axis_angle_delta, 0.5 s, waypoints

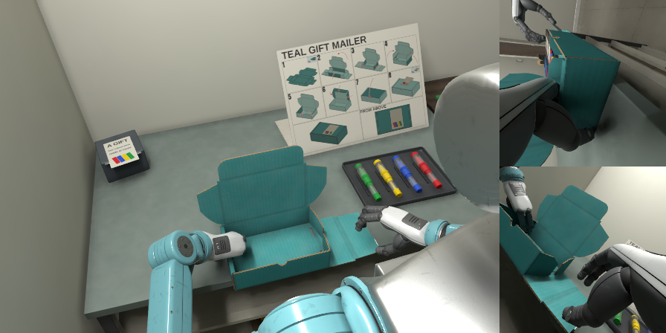R 393 -36 907, 40 34 -85, 78 36 51, 48, tips 15 16 124, 21 79 125, 4 78 125. L 499 266 867, 62 -3 -78, 5 100 0, 4, tips 12 -36 123, 20 -56 122, 4 -55 125. Base. Camera -122 323 1666, 73 -15 -67, -27 -96 -7

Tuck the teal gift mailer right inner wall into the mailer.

right position: -0.7 -1.3 -2.3; rotation: -0.57 -0.79 -0.20 7.5; gripper: 4.8; thumb: 0.0 0.0 0.0; index: 0.0 -0.1 0.0; middle: 0.0 -0.1 0.0
left position: 0.0 0.1 -1.1; rotation: 0.35 0.94 -0.04 1.2; gripper: 0.0; thumb: 0.4 -1.5 -0.5; index: 0.0 0.3 -0.1; middle: 0.0 0.8 -0.3
base: 0.0 0.0 0.0
